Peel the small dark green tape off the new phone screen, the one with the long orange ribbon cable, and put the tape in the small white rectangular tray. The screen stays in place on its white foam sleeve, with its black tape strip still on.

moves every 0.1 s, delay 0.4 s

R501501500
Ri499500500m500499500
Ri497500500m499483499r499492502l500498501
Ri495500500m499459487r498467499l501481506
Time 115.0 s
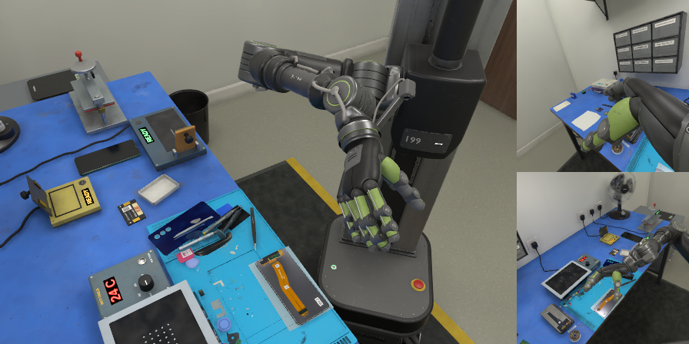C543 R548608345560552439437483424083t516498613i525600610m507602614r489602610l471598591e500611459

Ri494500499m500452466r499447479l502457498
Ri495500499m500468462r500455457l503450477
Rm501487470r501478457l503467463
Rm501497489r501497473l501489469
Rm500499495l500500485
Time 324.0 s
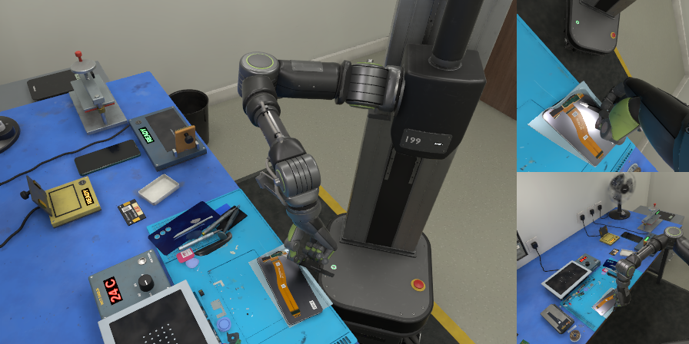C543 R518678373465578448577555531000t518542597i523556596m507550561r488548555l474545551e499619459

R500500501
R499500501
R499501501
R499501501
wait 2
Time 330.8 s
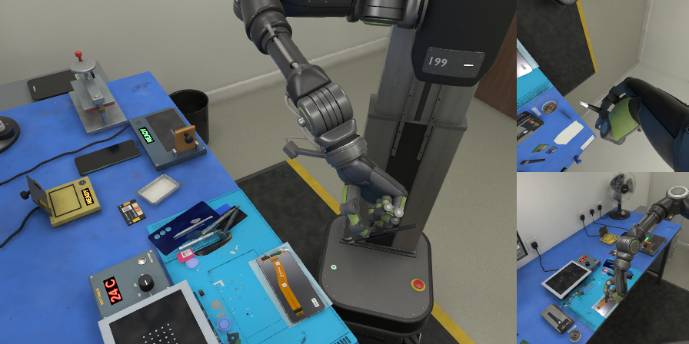C543 R542628350492553416588543519000t518542597i523556596m507550561r488548555l474545551e499570451

R516494488490502492500
R515495488490502492500
R513495489490503492500
R511494490490503493500
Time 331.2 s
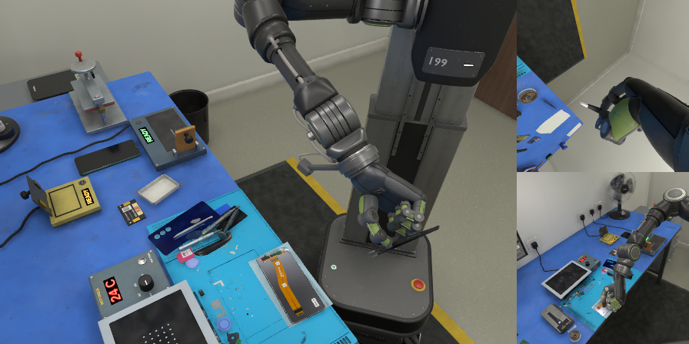C543 R549626344496541409592536512000t518542597i523556596m507550561r488548555l474545551e500571448

R510494491490504492500
R509494491490505492500
R507494492490506492500
R506494493491506493500
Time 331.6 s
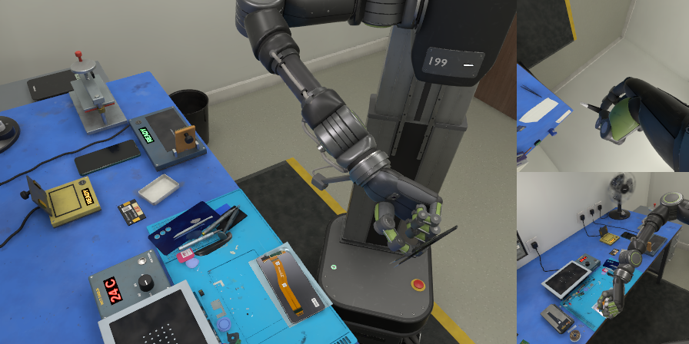C543 R554623339496528404596527504000t518542597i523556596m507550561r488548555l474545551e500575446

R503495493491506493500
R502495494492507492500
R500496495492508492500
R499495495492509493500
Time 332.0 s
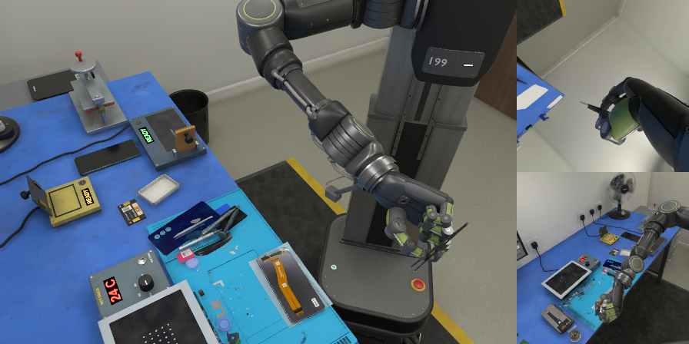C543 R557620335491516402598517494000t518542597i523556596m507550561r488548555l474545551e500583445

R497497496493509493500
R495498497493510493500
R493499497493510493500
R491500498494511494500
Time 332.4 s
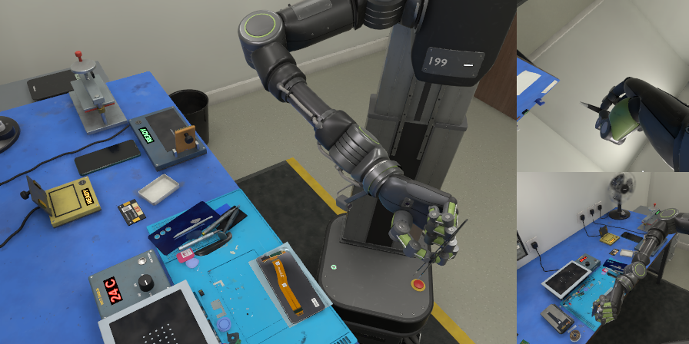C543 R557617333482506402598505483000t518542597i523556596m507550561r488548555l474545551e502592446

R489501499495512494500
R488502501495513494500
R487503502495513494500
R485505504496513494500
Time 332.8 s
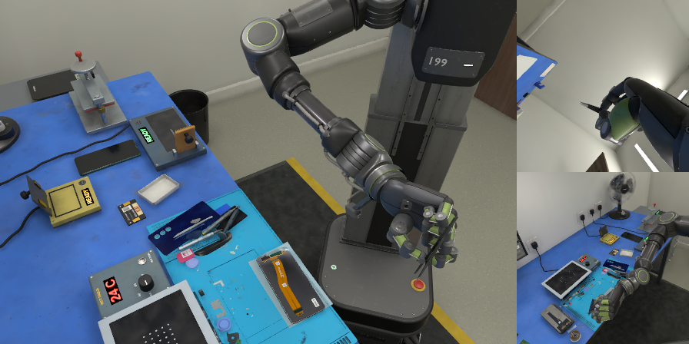C543 R554616331469498405595494469000t518542597i523556596m507550561r488548555l474545551e503595445

R484506504497514495500
R483507506497514495500e504510502
R482508507498515495500
R481510509498515495500
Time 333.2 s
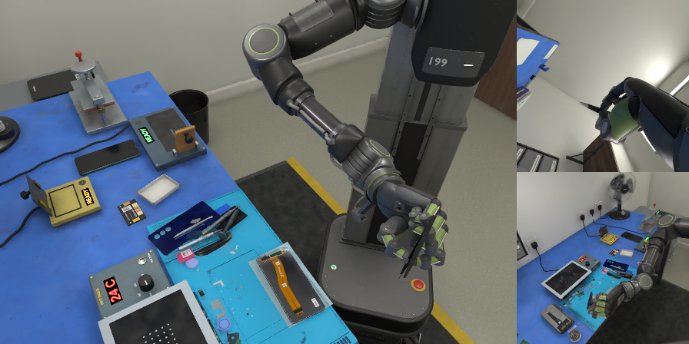C543 R548616332452495412587483454000t517542597i523556596m507550561r488548555l474545551e504598445

R481510510499516496500
R480513512500516496500
R479513514500516496500
R479515517500517496500
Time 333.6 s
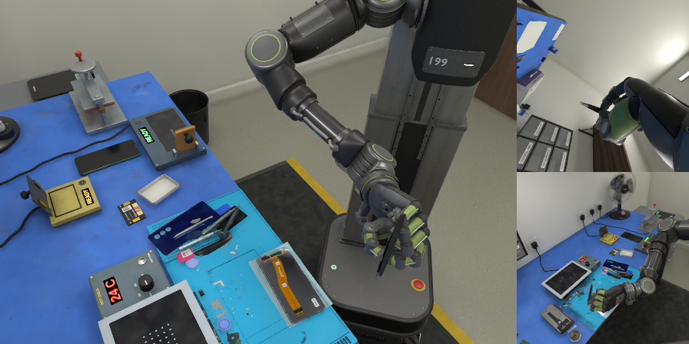C543 R540619335436497424575475438000t517542597i523556596m507550561r488548555l474545551e505601445

R479515518501517496500
R479517520502517497500e504509504
R479517522503518497500
R480519525504518497500
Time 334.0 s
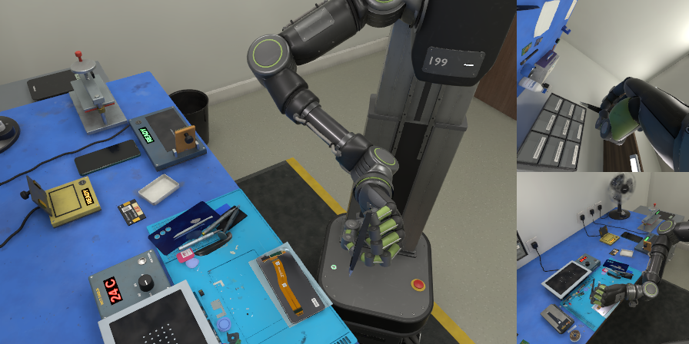C543 R531624341420501440558471424000t517542597i523556596m507550561r488548555l474545551e506603446

R481518526504518497500
R482519528504519498500
R482519530505519498500
R483520533506519498500
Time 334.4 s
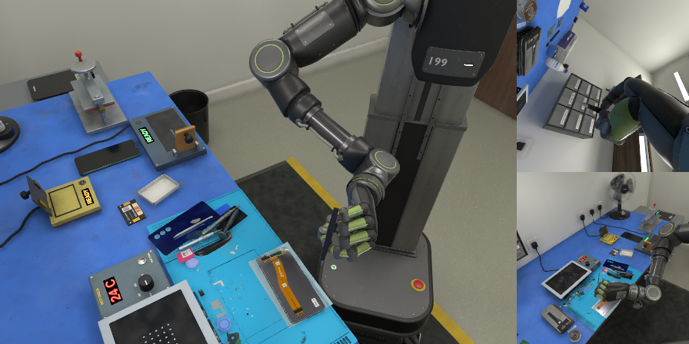C543 R522631350408506461536471411000t517542597i523556596m507550561r488548555l474545551e507606447

R484520534507519498500e503508507
R486520536507519499500
R488518536507518499500
R493511524505512499500
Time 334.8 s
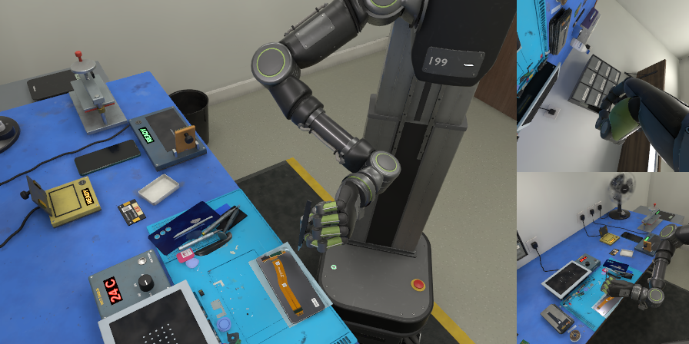C543 R515638363402511485511476404000t517542597i523556596m507550561r488548555l474545551e509609449

R497505509
hold
R501501499
hold
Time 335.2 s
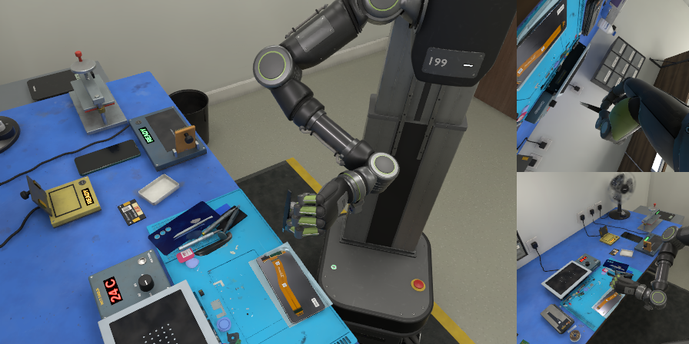C543 R509646378402514511487485402000t517542597i523556596m507550561r488548555l474545551e510611451

hold
R500513500
R500525500
R500532500
R500532499e511513499
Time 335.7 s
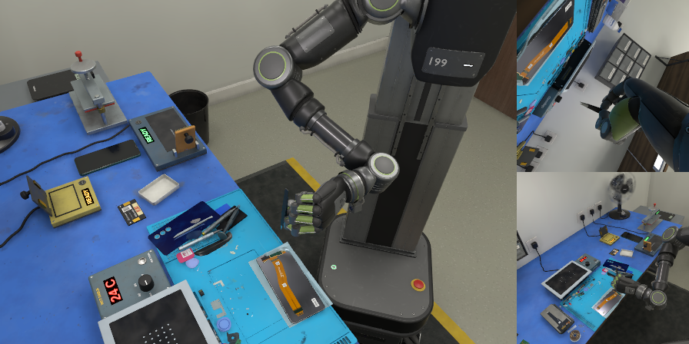C543 R509646379402514513485486402000t517542597i523556596m507550561r488548555l474545551e510611452

R500530500
R500527500
R500521500
R500516500
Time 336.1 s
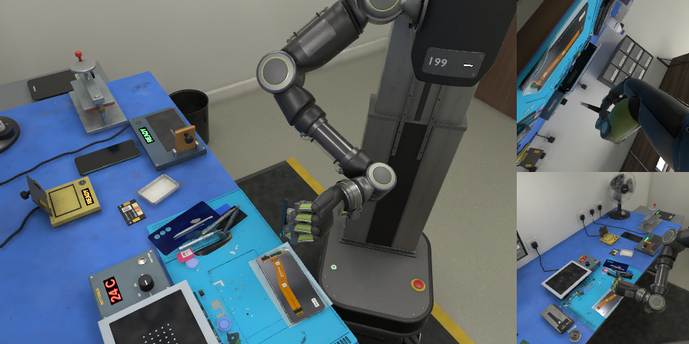C543 R509654379402514513485486402000t517542597i523556596m507550561r488548555l474545551e512614450

R501509500
R501504500
hold
hold
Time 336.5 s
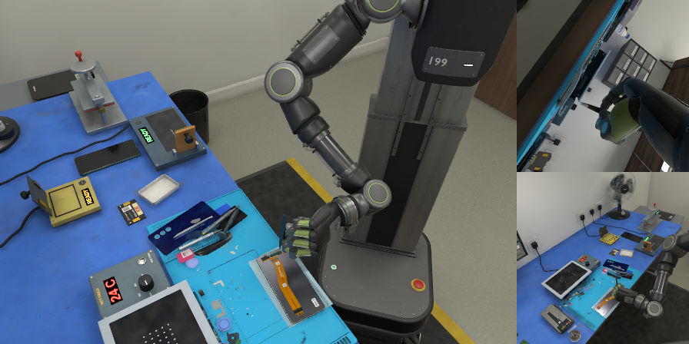C543 R508664379402514513485486402000t517542597i523556596m507550561r488548555l474545551e516618449

hold
hold
hold
hold
R501503500
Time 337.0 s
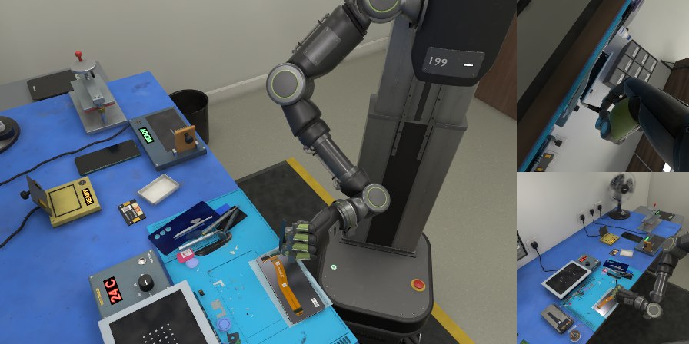C543 R508667379402514513485486402000t517542597i523556596m507550561r488548555l474545551e517619449

R501506501
R501507501
R501506501
R501504500
R501503500t505516489i503487490
hold
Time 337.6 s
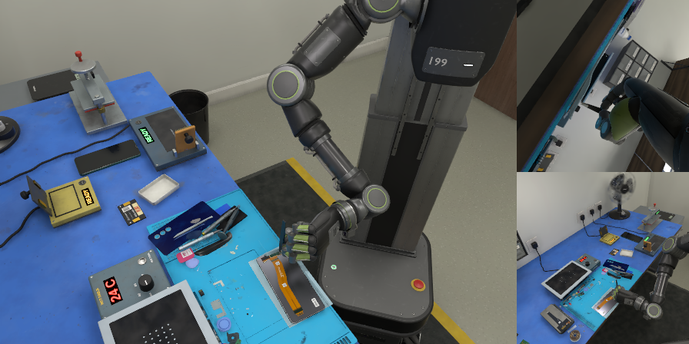C543 R509668379402514513485486402000t517542597i523556596m507550561r488548555l474545551e517619449

hold
hold
R501502501
R501503503
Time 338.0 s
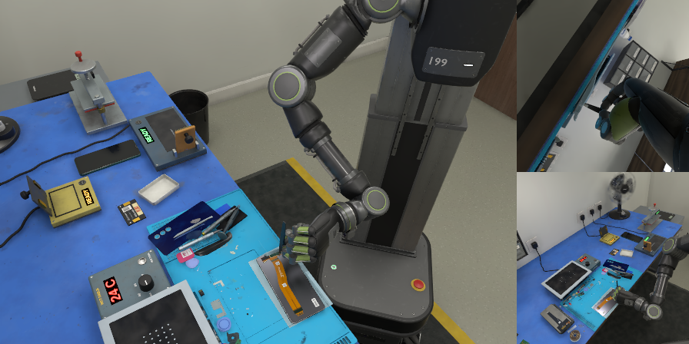C543 R509669379402514513485486402000t517542598i523556596m507550561r488548555l474545551e518620449

hold
hold
hold
R500502500
hold
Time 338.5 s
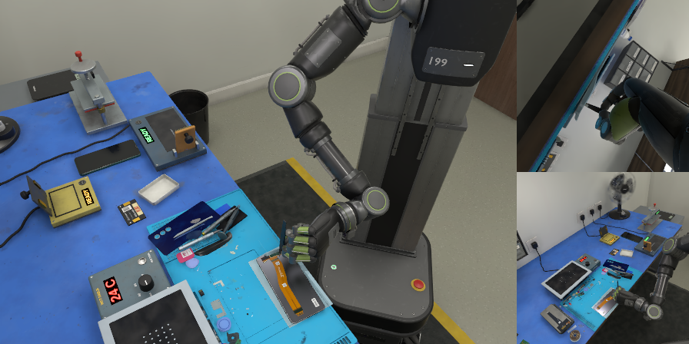C543 R509670380402514513485486402000t517542598i522556596m507550561r488548555l474545551e518620449

R501502500
hold
hold
hold
R500501499502500498500
